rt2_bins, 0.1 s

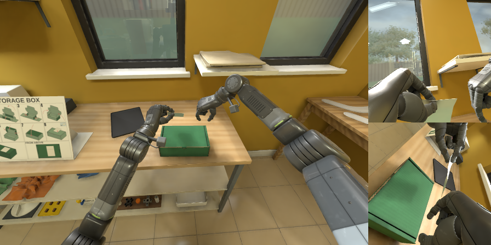R 642 -97 952, 24 -2 -97, 7 100 0, 18, tips 15 24 125, 15 69 125, 6 43 74, -10 40 66, -21 39 60. L 599 55 1018, 71 -57 -42, -58 -14 -80, 0, tips 15 -41 124, 17 -53 125, 6 -44 68, -10 -42 60, -22 -40 54. Base. Head 0 35. Camera 118 1 1358, 77 0 -63, 0 -100 0

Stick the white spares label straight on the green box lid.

0 128 128 128 128 128 128 207 128 128 128 128 128 128 128 128 128 128 128 128 128 128 128 127 117 118 125 130 127 255 128 128 128 128 128 128 128 128 128 128 128 128 128 128 128 128 128 128 128 128
